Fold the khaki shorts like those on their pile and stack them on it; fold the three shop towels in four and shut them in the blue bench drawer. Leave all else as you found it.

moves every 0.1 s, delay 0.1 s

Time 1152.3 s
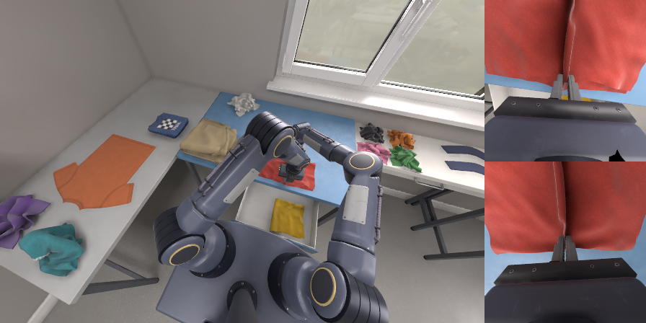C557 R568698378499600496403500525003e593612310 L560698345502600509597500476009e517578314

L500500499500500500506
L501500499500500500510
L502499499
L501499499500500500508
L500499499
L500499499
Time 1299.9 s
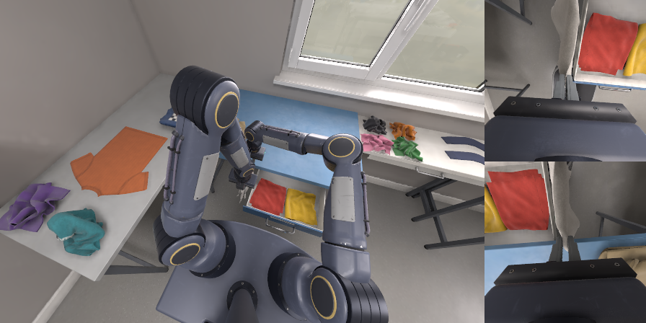C557 R515681361494600498405495531010e574597314 L504682329498599510595505469003e489548305

R516499494502500504500 L516499493501499505500
R516499494501500504500 L516499494502500504500
R517499493501500504500 L517500494502500504500
R517500494501500504500 L517500494501500504500
R517501494502500504500 L517501493501500504500
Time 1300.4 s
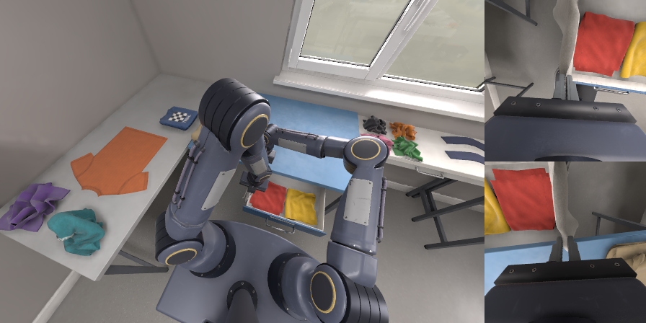C557 R523681358487599500406488531010e584595311 L512682326491599512595513470003e498550299

R516502494501500504500 L516502494501499504500
R517504493501500504500e524506490 L517504494501499504500
R517506493501500504500 L518506493501500504500
R517508494502500504500 L517508493502500504500
R516509494501500504500 L516509494502500503500
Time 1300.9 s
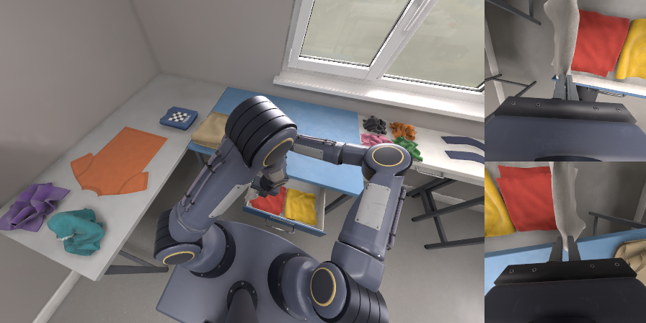C557 R533684355479598503407479531010e598597304 L523685322482597515593521472003e511555292

R516509494501501504500 L515510494501500503500
R514510495501501503500 L514510495501500503500
R512510495501500503500 L512510495501500504500
R510510495501500503500 L510510496501500503500
R510511496502500503500 L510511496501500503500
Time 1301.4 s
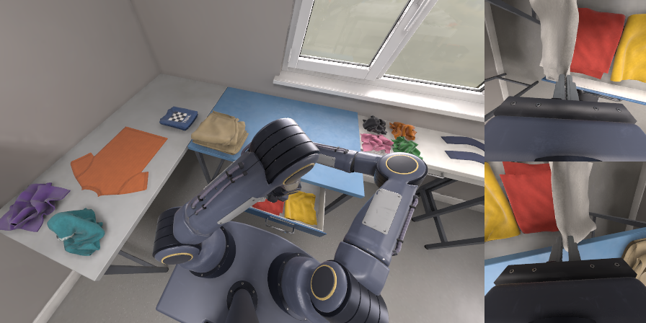C557 R539689352473596505409473531010e605600301 L530690320476596516592528472003e519561289

R510512497501500503500 L509511496501499503500
R509513496501500503500 L509513496501499503500
R508513496501500503500 L509514496501500503500
R507514497501500503500 L507514497501500503500
R507515497501500503500 L506514497501500503500
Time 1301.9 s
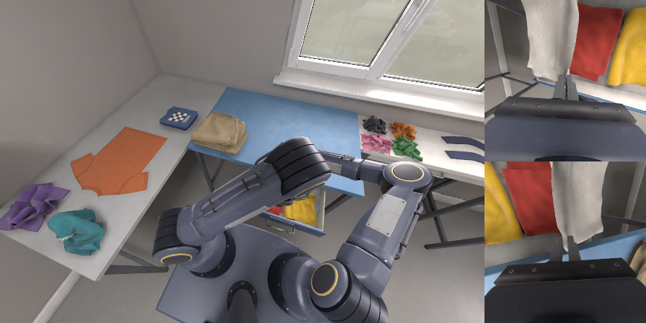C557 R545697351467594507411466530010e612606296 L535698319470594518590534474003e528571286

R506516497501500503500 L505516497501500503500
R504514498501500502500 L505515498501500502500
R502509499 L503509499501500501500
L500503499
hold
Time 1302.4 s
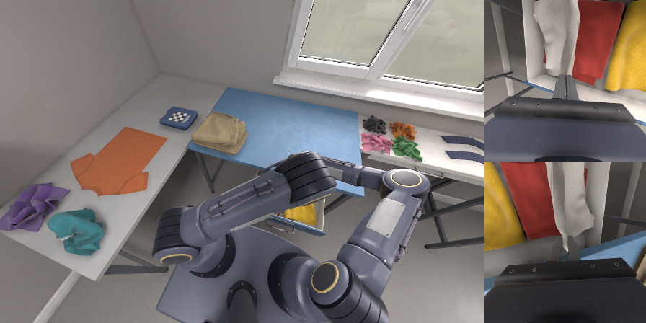C557 R547704350464593508412463530010e615611295 L537704318467592519589537474003e532578285

hold
L499499500
hold
hold
L498499501
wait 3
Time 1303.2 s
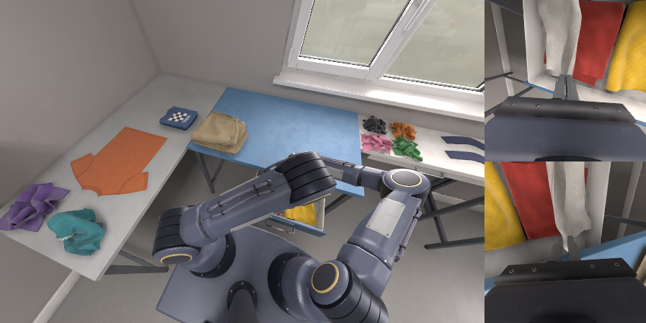C557 R547703350464593508412463530010e615611295 L537704318467592519589537474003e532578285

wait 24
R502503498501500501500 L501502498500500501500
R505506498501500502500 L504506498
R506507497 L505507497501500501500
R506506498500501501500 L505507497501500501500
R506507497500501501500e507511493 L505507497501500501500
R506507497501500501500e507511493 L505507498501499501500
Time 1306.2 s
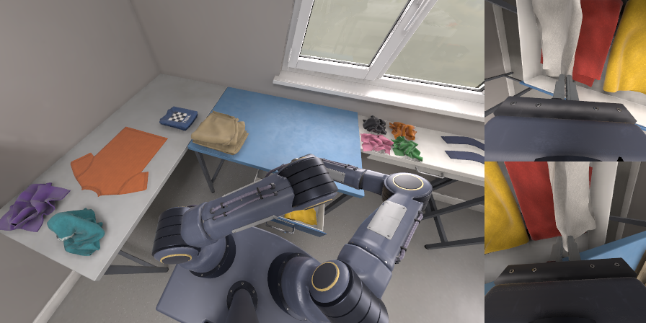C557 R550706349462592509413461530010e617614293 L539707317465592520588539474003e534581284

R506507497501500501500 L505507498500499502500
R505506498500500501500 L505506498500500501500
R506507497500500501500 L504507497500500501500
R506506497501500501500 L505506497501500501500
R506506497501500501500 L506507497
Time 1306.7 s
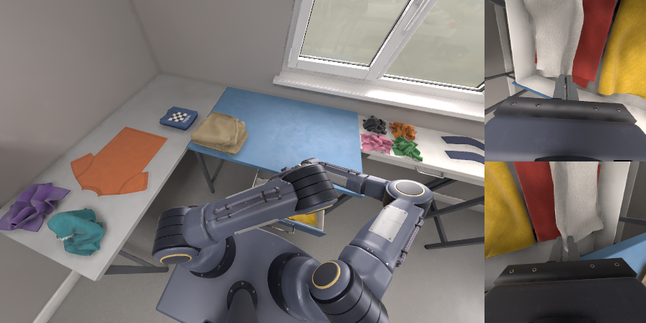C557 R554711348459591510414458530010e621619289 L543711316462590520588542476003e537588283

R506506497500500501500 L506506498500500501500
R506506498500500501500 L505506498500500501500
R506506497500500501500 L505506498501500501500
R506506497501500501500 L506506497501500501500
R506505497501500501500 L505506497
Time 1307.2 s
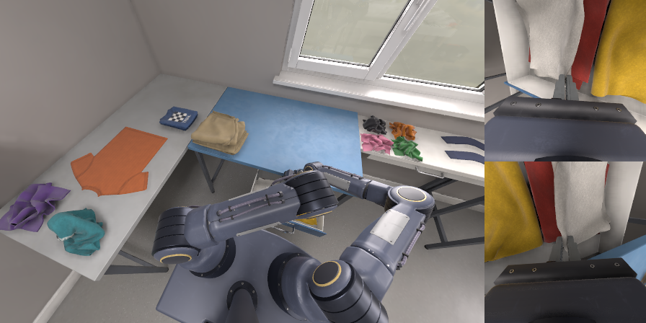C557 R558714347457590510415456529010e623622286 L546714315461590521587544476003e539592282

R507506497 L506506497500500501500
R506505498500500501500 L506505498
R503503499 L503503499
R501500499
R499499499
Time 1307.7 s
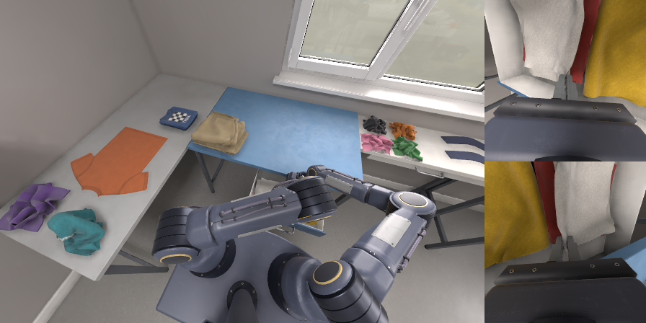C557 R561717346456589511416454529010e624625283 L549717314459589521586545476003e540596282

hold
L499499499
hold
R499499500500500500508 L499499499500500500510
R499498500 L499498500500500500506
R500498499500500500510 L500498500500500500512
R500497499500500500505 L500498499
R501497499500500500504 L501498498501500500515
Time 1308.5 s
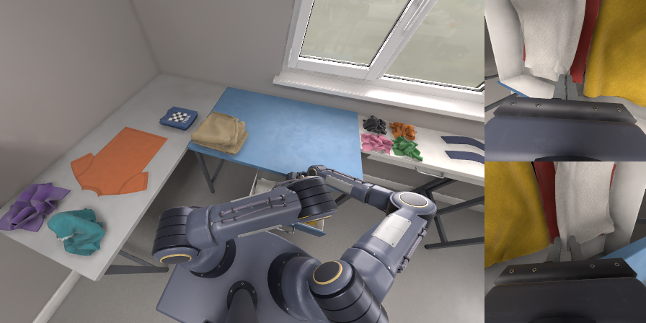C557 R561717345456589511416454529020e625625283 L549717314459589521586545476007e540596282

R501498499 L502498499
R502498498 L502498499500500500500
R503498498 L503498498
R505498498 L506498497
R508499496 L509499496
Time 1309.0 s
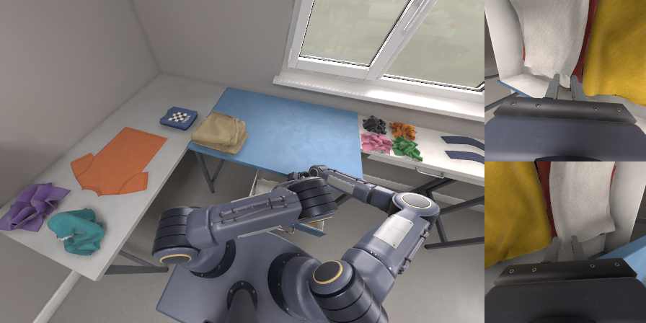C557 R562716345455589511416454529024e625625282 L551716314459589521586545476022e540596281

R511499495 L510499496
R511499495 L511498496
R510498496 L511498496
R509498497 L509499496
R508497497 L507498496
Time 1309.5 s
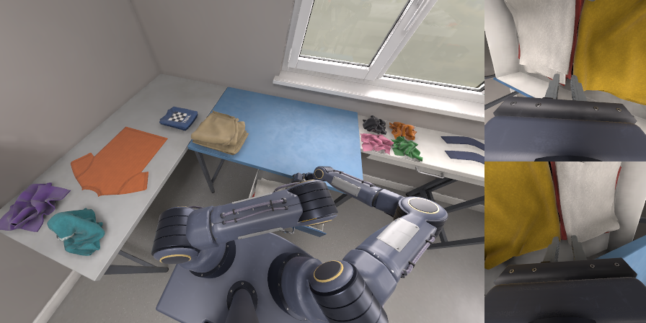C557 R568716343455589511416454529024e628624278 L556716312459589521586545476022e541598280

R506496498500500499500 L505495497
R503493498500500498500 L505493498500500499500
R501489498500500498500 L504489499499500498500
R501486499499500497500 L503485499499500497503
R501483499499500497500 L502483500499500497500
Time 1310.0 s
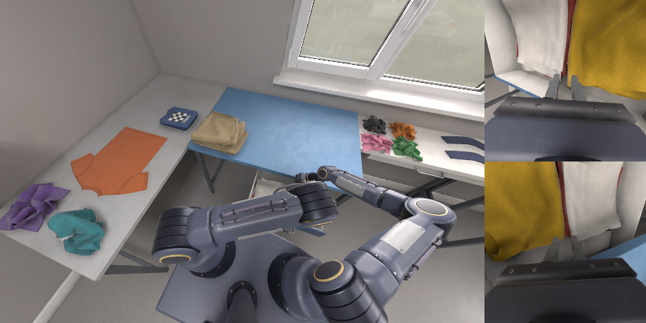C557 R571713342457590511415456529024e629621277 L560713311460589521587544476022e541597280

R501481499499500497500e500487500 L502481499499501497500
R502480498499500496500 L502480500499501496500
R504480498498500496505 L501479500499500495503
R507479498498502495500 L497478501499501495500
R509476497498505495507 L495476502499502493500
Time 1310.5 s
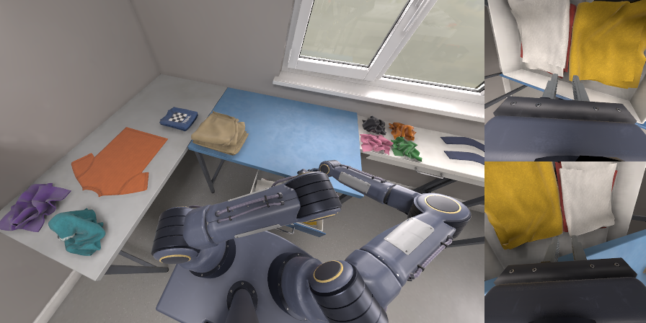C557 R573704342463593509412462530024e628613277 L561704311467592519589537474028e537587280

R513473496497508494500 L492472504498503492500
R517471496497511494503 L489469506498504490504
R519471496496514494500 L486469507498506490500
R522469495495517494503 L484468507498507490500
R522470495495518494500 L483470507498507491500
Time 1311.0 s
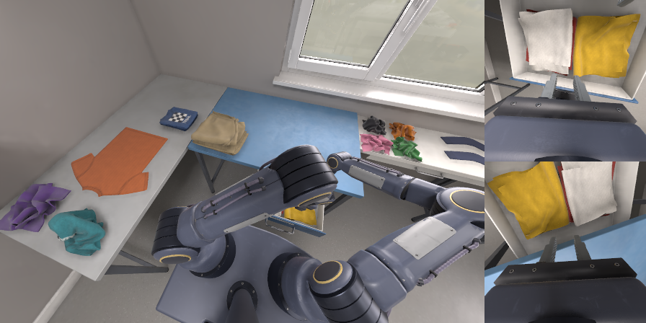C557 R582688340476597509417475550037e627593273 L556688314485597518592520466032e523564284

R523471495495517495503e495476488 L483472508499507492504e464472513
R522473494495517496500e496481488 L482475508499507494500e466477512
R521476494495516497500 L482480508499506496500
R520478493495515498500 L483483508500506498500
R519481493495515499500 L482485508500507500500
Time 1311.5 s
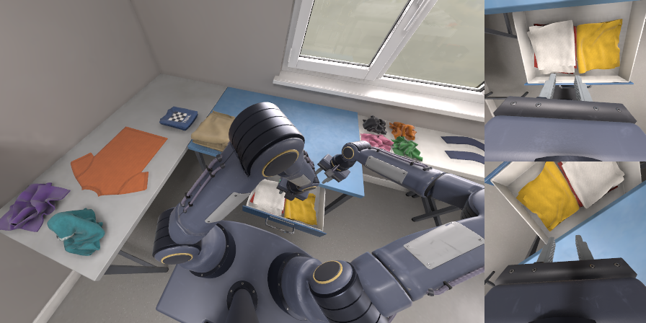C557 R595673337486599506436486575040e625580266 L548674318499599516588508454036e506551290

R517482492496515500500 L481486508500507501500
R518481492496515501500 L479487509500508501500
R517481492496515501500 L478488509500508500500
R518482492495515502503 L477488509500509500500
R517483491495515502500 L477489509500509500500
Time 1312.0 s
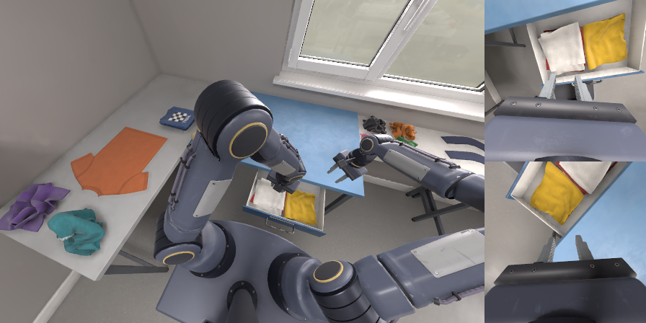C557 R604665333486599502457492590040e624575261 L538667323501599516581508442036e496546293

R518483491496515503500 L476489510500509500500
R517484490496515504500 L475489511500510500500
R518485490496516505500 L474491511501511500500
R517486490497516505500 L473492511501511500500
R517487489498516505500 L472493511500512500500
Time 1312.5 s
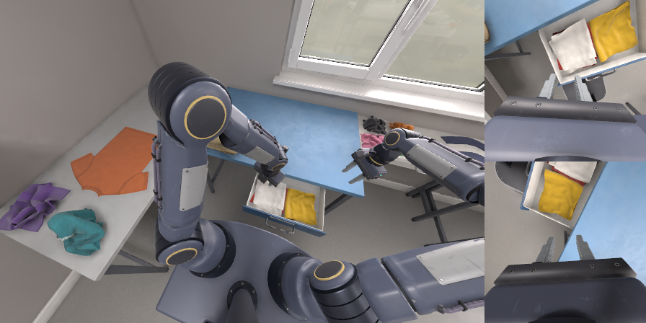C557 R615656328478598500488498599043e624572254 L525662329505599516568509427036e478541297

R517488489499516506500 L471494511500512500500
R517489489499516506500 L470495512500512501500
R517490488499516506500 L470497512500512501500
R515491489500515506500 L473498510500511500500
L483499506500507500500
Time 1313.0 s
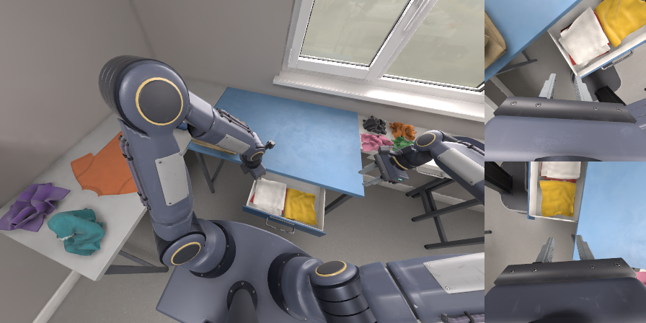C557 R624650323469595505515500599043e624570248 L511659335507599514552509415036e465540300

R501498498
R499500500500500500500
hold
hold
hold
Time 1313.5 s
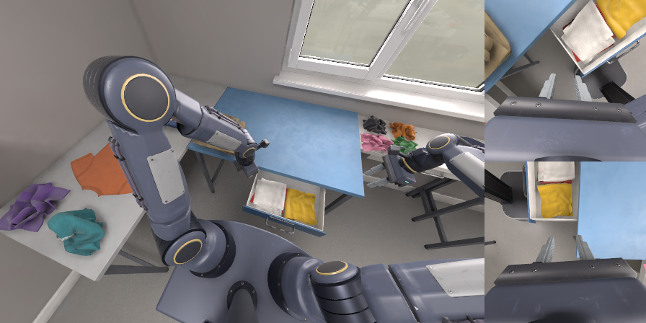C557 R626649322466594508523500597043e625570246 L507659337508599514546509412036e461540300

hold
L499500499
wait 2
L507506491500507500500
L515513483500515501497
L518517480499518502500
L518516480499517502500
L518516481500516502500
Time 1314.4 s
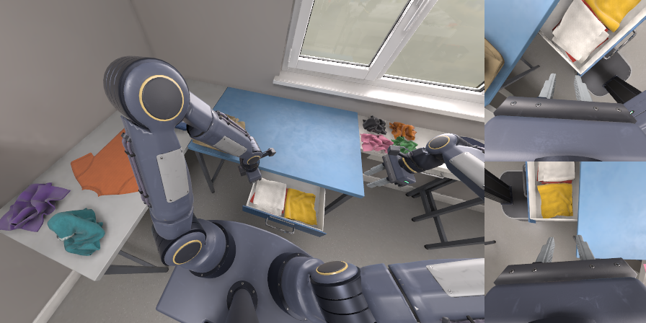C557 R626649322466594508522500597043e624570246 L513665330508599511527509404033e470543304

L517516480500515502500
L518517480500514501500
L517517480499513501500
L516517481500512502500
L516517480500511502497
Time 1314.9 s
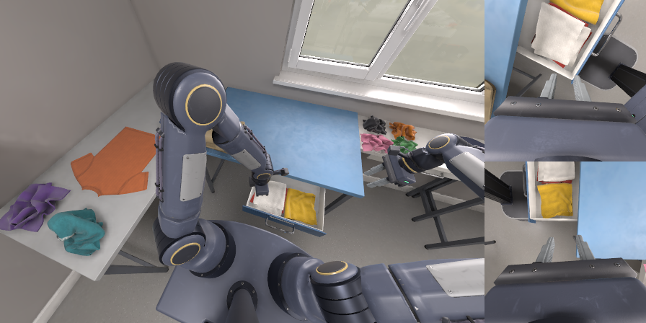C557 R626649322466594508522500597043e624570246 L522673321508599509503509400033e481546306

L517517479500510501500
L516517480500508501500
L517518479500508501500
L517519478500507501500
L518519476500507501500
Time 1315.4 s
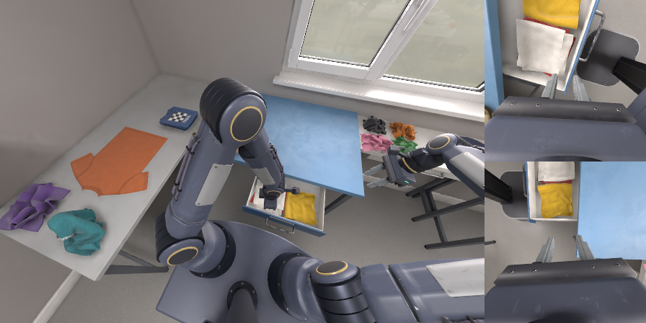C557 R626649322467594508522500597043e624570246 L533684309506600508484508402030e502553302

L519520474501506502500
L518520475501506502500
L518520476500505501497
L516520478500504501500
L513519481500504501497
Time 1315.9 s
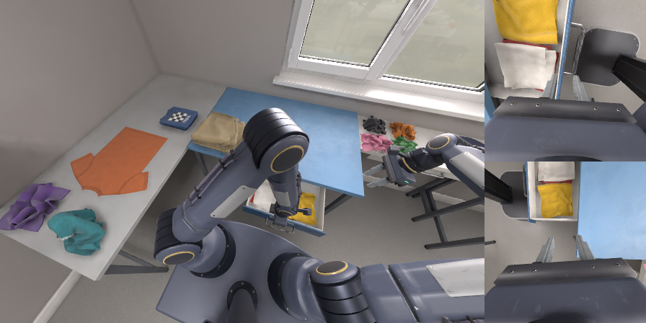C557 R626649322466594508522500597043e624570246 L542694297503600508474509404030e516561294

L510518484500503500500
L507517489500502500500
L504516494
L502515497
L501514498
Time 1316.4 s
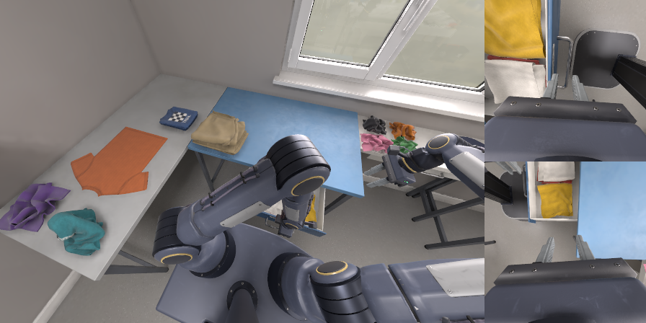C557 R626649322466594508522500597043e624570246 L547704290502600508469508405027e526570287

L501515497
L501514498
L500514499
L500513499
L499511499
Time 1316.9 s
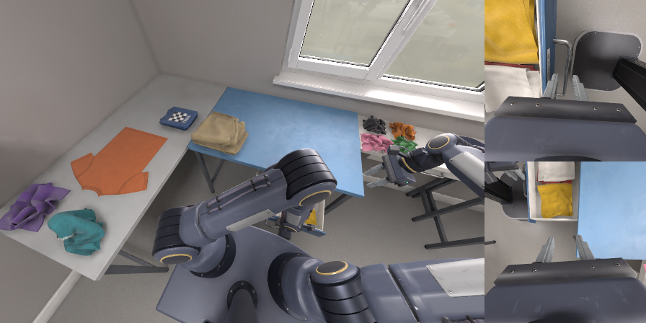C557 R626649322466594508522500597043e624570246 L548713290502600508469508405027e532578285

L499506499
hold
L499500500
hold
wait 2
L499504499
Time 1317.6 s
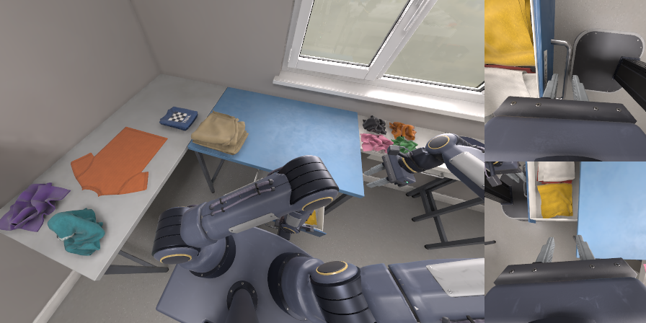C557 R626649322466594508522500597043e624570246 L548716290502600508469508405027e533580284

L499509499
L499511499
L499511500
L500511500
L500511499
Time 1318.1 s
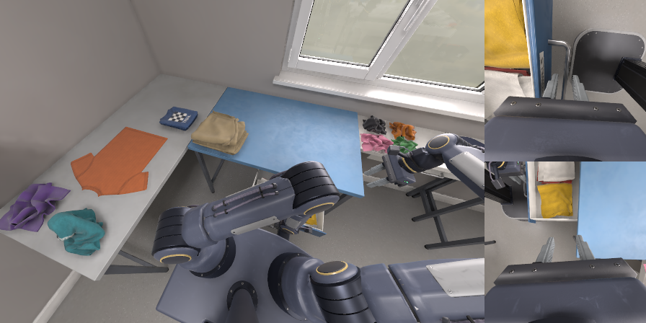C557 R626649322466594508522500597043e624570246 L548721290502600508469508405027e536585283

L499511499
L499510499
L499506500
hold
hold
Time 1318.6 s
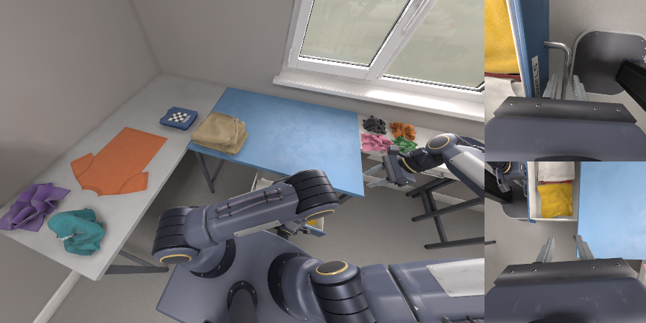C557 R626649322466594508522500597043e624570246 L549725289502600508469508405027e538589282

hold
L499499499500500500473
hold
hold
hold
hold
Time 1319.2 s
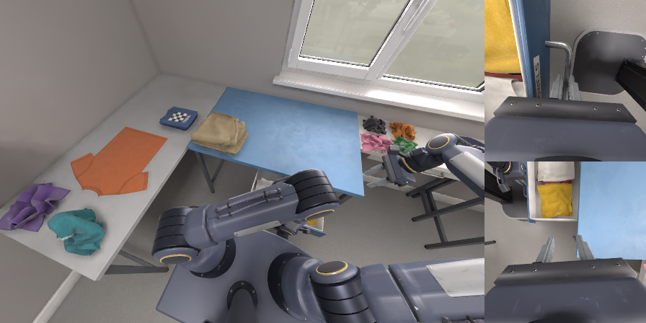C557 R626649322466594508522500597043e624570246 L548725289502600508469508405010e538589282

hold
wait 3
Le499500504
Le498500509
Le498501512
Re503503499 Le497501515
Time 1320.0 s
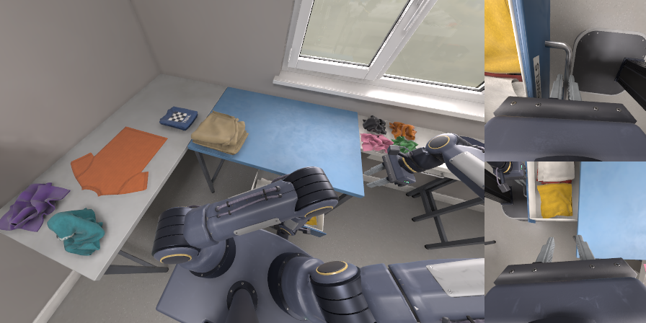C557 R626649322466594508522500597043e624570246 L548725289502600508469508405010e537589284

Le495501521
Le493503526
Le491505532
Le489509537
Le486511542
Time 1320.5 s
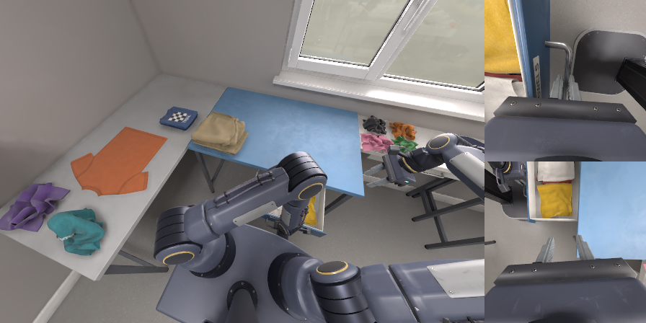C557 R626649322466594508522500597043e625571245 L548725289502600508469509405010e535590294

Le483515544
L499500500e482518541
L500500504502499499500e487512527
L502500508504499498500
L503500511505499498500
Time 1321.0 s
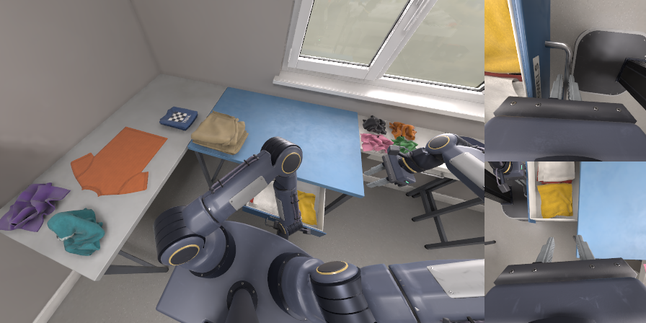C557 R626649322466594508522500597043e625571245 L549725291503599511469511406010e527597313

L503500512506500498500
L503500512506500498500
L503499512506499498500
L503499513506499498500
L503499513507500498500
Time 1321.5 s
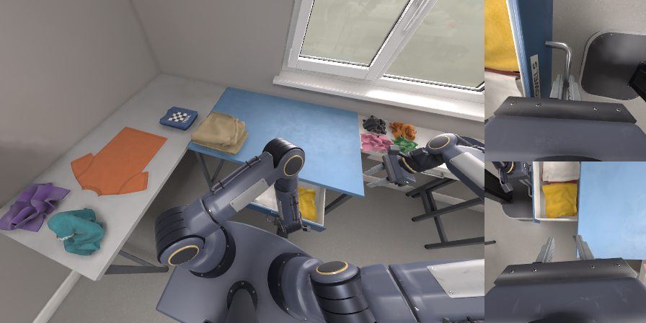C557 R626649322466594508522500597043e625571245 L551725297507598520469522407010e529596311

L503499514507499498500
L503499514507499498500
L503499515507499498500
L503499515507499498500
L503500516508499498500
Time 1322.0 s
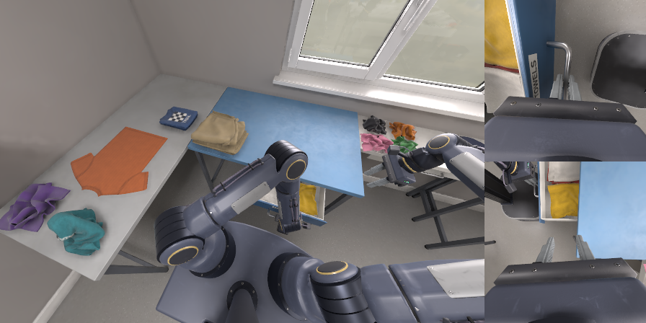C557 R626649322466594508522500597043e625571245 L554725305511594532470534411010e530597309

L503500516508499498500
L503499516508499498500
L503499518509499497500
L503499519509499497500
L503499519510499497500
